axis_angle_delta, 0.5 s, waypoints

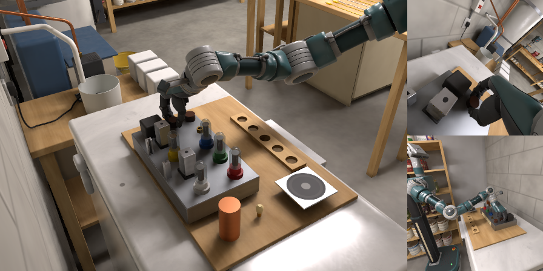R 670 -309 80, 4 -1 -100, 36 -93 2, 19, tips 13 31 123, 23 65 125, 7 65 124, -10 43 56, -22 42 51. Base. Camera 854 517 652, -24 -76 -60, -94 33 -4

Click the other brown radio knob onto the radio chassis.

position: 0.2 0.1 -0.1; rotation: 0.40 0.84 0.37 1.1; gripper: 0.3; thumb: 0.8 4.1 -2.1; index: -0.2 -2.4 -1.0; middle: -0.2 -2.1 -0.9; ring: 0.0 0.0 0.0; little: 0.1 -0.1 0.1
